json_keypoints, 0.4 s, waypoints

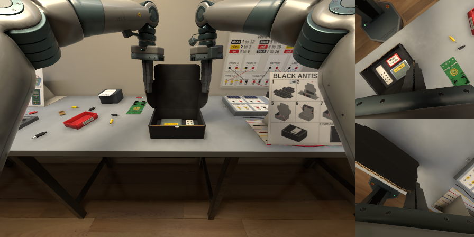R 658 -124 190, -13 -7 -99, 45 -89 1, 2. L 658 130 189, -13 7 -99, 46 89 1, 2. Base. Head 0 32. Camera 145 0 362, 85 0 -53, 0 -100 0
{"right": {"points": [673.1, -115.4, 308.9, 653.0, -114.4, 190.1, 662.9, -133.8, 190.3]}, "left": {"points": [673.5, 121.5, 308.1, 663.4, 139.8, 189.5, 653.4, 120.5, 189.3]}, "base": [0.0, 0.0, 0.000], "head": [0.001, 0.557]}

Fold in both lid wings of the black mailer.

{"right": {"points": [628.7, -102.7, 298.6, 634.2, -91.2, 178.9, 632.8, -111.5, 178.6]}, "left": {"points": [628.0, 109.1, 297.8, 632.2, 117.9, 177.8, 633.7, 97.5, 178.1]}}
